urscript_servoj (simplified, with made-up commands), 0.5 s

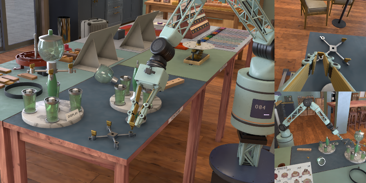R joints 46 46 95 87 14 -104, 804 -681 67, 59 -26 -77, -40 -91 -1, 23. Torso joints 18. Camera 2210 -547 738, -93 -9 -36, -11 99 5
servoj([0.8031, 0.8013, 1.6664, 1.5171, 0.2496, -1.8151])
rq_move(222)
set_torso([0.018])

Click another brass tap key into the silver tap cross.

servoj([0.8062, 0.8069, 1.6675, 1.5546, 0.2515, -1.8505])
rq_move(229)
